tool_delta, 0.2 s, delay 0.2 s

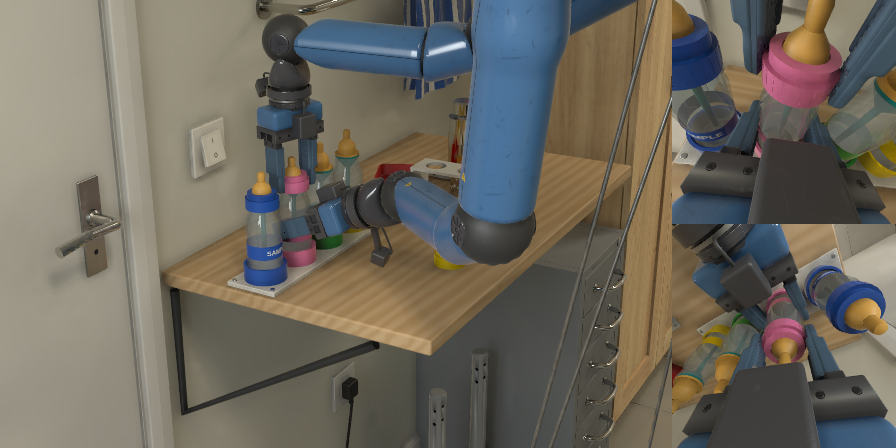R -82 587 1663, 0 100 0, -76 0 -65, 51. L -84 662 1664, -78 37 50, 53 0 85, 54. Base. Camera 731, -1 37 93, 100 2 0

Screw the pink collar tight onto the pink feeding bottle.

R500500502500500602495 L500500501500500500495 B500500500
